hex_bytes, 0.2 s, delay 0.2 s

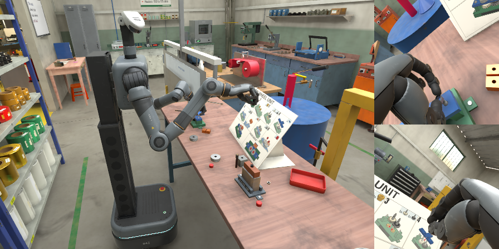R 301 368 967, 64 77 -3, 77 -64 -3, 0, tips 16 41 123, 24 52 125, 6 50 124, -13 41 61. L 62 584 1319, 0 100 0, -95 0 -31, 1, tips 17 -32 108, 25 -55 109, 6 -45 65, -13 -42 58. Base. Camera 1485, -1 44 90, 100 3 0

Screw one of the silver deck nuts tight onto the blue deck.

800800800800800800FFF8008008008008008008008008008008008007FF7FE83D800800800FFF800800800800800800800800800800800800800800800
